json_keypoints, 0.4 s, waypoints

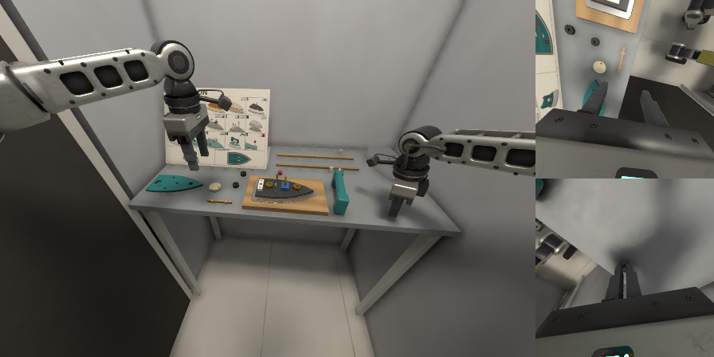R 503 -321 26, -7 -12 -99, 86 -51 0, 7. L 501 217 172, 0 0 -100, -100 0 0, 58. Base. Camera 126 8 412, 79 7 -61, 9 -100 0
{"right": {"points": [510.9, -306.9, 145.2, 491.2, -313.9, 26.3, 514.2, -327.6, 26.3]}, "left": {"points": [500.9, 216.8, 292.4, 461.7, 216.8, 172.5, 539.3, 216.4, 172.2]}, "base": [0.0, 0.0, 0.000]}

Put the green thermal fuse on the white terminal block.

{"right": {"points": [511.5, -299.3, 176.3, 492.2, -307.4, 57.4, 515.6, -319.8, 57.4]}}
